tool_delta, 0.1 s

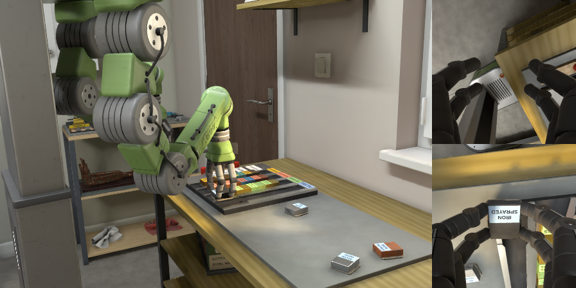R -2 420 1212, 1 100 0, -34 0 94, 34, tips 19 -24 146, 18 26 146, -18 26 146, -18 -25 146. L -237 366 1599, 0 100 0, 100 0 -5, 58, tips 18 38 147, 18 -37 147, -18 -37 147, -18 36 147. Base. Camera 498, -1 23 97, 100 4 0

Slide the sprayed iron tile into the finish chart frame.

R517510510500501490485t500516495i500475491m500474491r500524491 L500500500500500500501t500500500i500500500m500500500r500500500 B500500500
